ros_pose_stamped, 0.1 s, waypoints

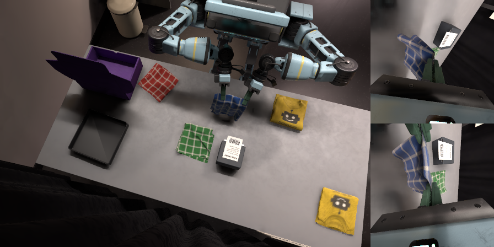R 512 -7 978, 69 18 -70, 69 15 71, 3. L 506 99 971, 72 -21 -66, 69 14 71, 3. Base. Camera 1026 4 2142, -28 -12 -95, -28 96 -4
right_pose: {position: {x: 0.5119, y: -0.0067, z: 0.9778}, orientation: {x: 0.575, y: 0.721, z: 0.309, w: 0.231}}
right_gripper: {position: 0.0027}
left_pose: {position: {x: 0.5058, y: 0.0991, z: 0.9711}, orientation: {x: 0.627, y: 0.662, z: 0.190, w: 0.364}}
left_gripper: {position: 0.0033}
base: {forward: 0.0000, left: 0.0000, turn_left: 0.000}

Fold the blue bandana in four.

right_pose: {position: {x: 0.5047, y: -0.0071, z: 0.9634}, orientation: {x: 0.584, y: 0.664, z: 0.373, w: 0.282}}
right_gripper: {position: 0.0000}
left_pose: {position: {x: 0.5081, y: 0.0990, z: 0.9656}, orientation: {x: 0.645, y: 0.600, z: 0.250, w: 0.402}}
left_gripper: {position: 0.0059}
base: {forward: 0.0001, left: -0.0003, turn_left: 0.000}
